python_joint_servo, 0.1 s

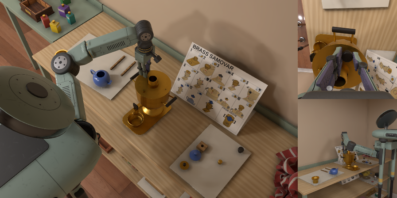R joints -65 107 72 96 70 105 48, 699 113 236, 0 -1 -100, 100 9 0, 25. Torso joints 604. Base. Camera 30 -544 1311, 42 40 -81, 68 -73 -1
arm.servo_j([-1.126, 1.864, 1.260, 1.676, 1.228, 1.832, 0.841])
arm.gripper.move(0.025)
torso.move(0.604)
base.move(0.000, 0.000, 0.000)

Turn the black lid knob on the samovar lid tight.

arm.servo_j([-1.127, 1.860, 1.256, 1.679, 1.238, 1.835, 1.330])
arm.gripper.move(0.000)
